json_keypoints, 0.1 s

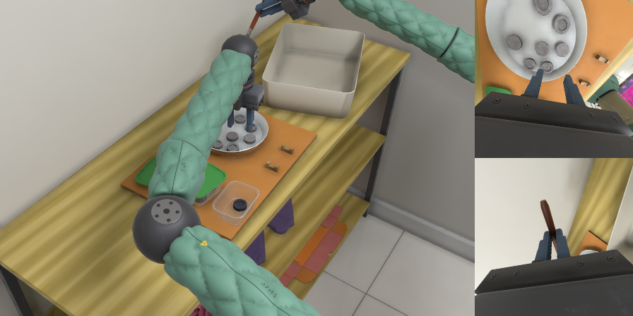R 1085 -322 260, 73 45 -53, -34 -44 -83, 11. L 893 -77 99, -1 0 -100, -89 -45 1, 41. Camera 72 632 972, 56 -48 -67, -65 -76 0
{"right": {"points": [998.2, -375.8, 323.0, 1090.4, -315.6, 272.9, 1080.0, -329.1, 247.1]}, "left": {"points": [893.7, -77.4, 218.6, 865.7, -91.0, 98.8, 919.9, -63.6, 98.4]}}

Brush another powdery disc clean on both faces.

{"right": {"points": [998.2, -375.8, 323.0, 1088.7, -317.9, 268.5, 1081.8, -326.8, 251.4]}, "left": {"points": [934.9, -114.1, 213.6, 908.6, -128.4, 93.5, 961.9, -99.1, 93.8]}}
